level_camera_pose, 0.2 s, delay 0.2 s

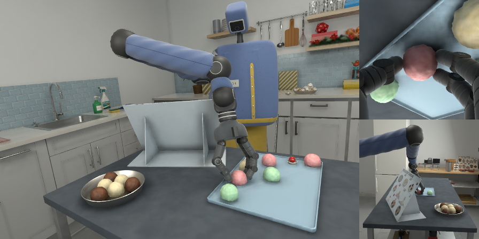R 161 336 654, 6 95 -31, 98 0 18, 43, tips 0 -34 177, 15 32 178, -15 32 178. Camera 371, -2 20 98, 100 9 0
R540584413506595469598500518043t500500500i500500500m500500500

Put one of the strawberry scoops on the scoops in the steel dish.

R539583413506595469598500518025t500509498i500493499m500494499
